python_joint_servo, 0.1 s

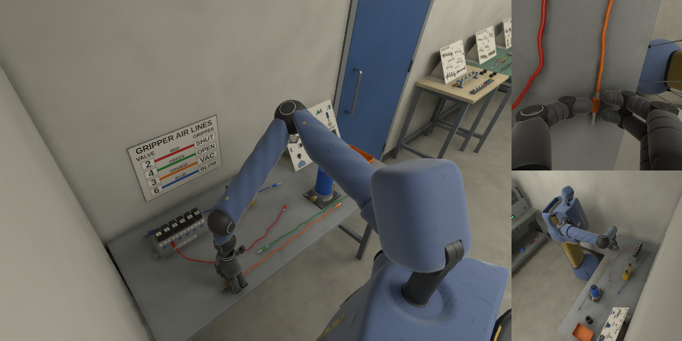R joints 103 19 -121 121 -61 -3 12, 578 -14 17, -1 0 -100, -100 7 1, 13, tips 0 -18 157, 15 18 159, -15 17 159. Torso joints 728. Base. Camera 80 354 1098, 53 -56 -64, -73 -68 -1
arm.servo_j([1.795, 0.326, -2.109, 2.110, -1.063, -0.044, 0.209])
arm.gripper.move(0.013)
arm.move_thumb(0.000, -0.018, 0.157)
arm.move_index(0.015, 0.018, 0.159)
arm.move_middle(-0.015, 0.017, 0.159)
torso.move(0.728)
base.move(0.000, 0.000, 0.000)

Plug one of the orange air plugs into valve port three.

arm.servo_j([1.786, 0.320, -2.128, 2.103, -1.047, -0.058, 0.205])
arm.gripper.move(0.018)
arm.move_thumb(0.000, -0.021, 0.158)
arm.move_index(0.015, 0.020, 0.161)
arm.move_middle(-0.015, 0.020, 0.161)
torso.move(0.727)
